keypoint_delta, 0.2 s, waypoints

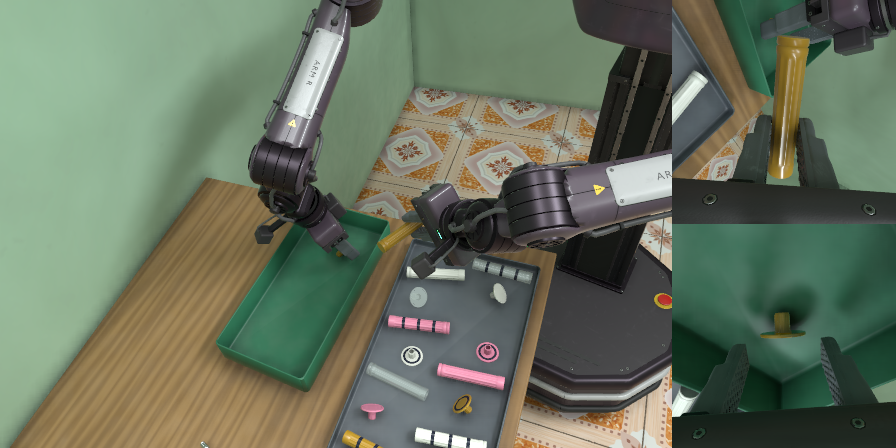R -106 823 657, 33 93 16, -44 0 90, 54. L 22 700 580, -46 65 60, -39 -76 51, 18. Camera 863, -11 76 64, 99 15 0

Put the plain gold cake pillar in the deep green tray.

R503461499501500499501500499 L500500500508513491493485510
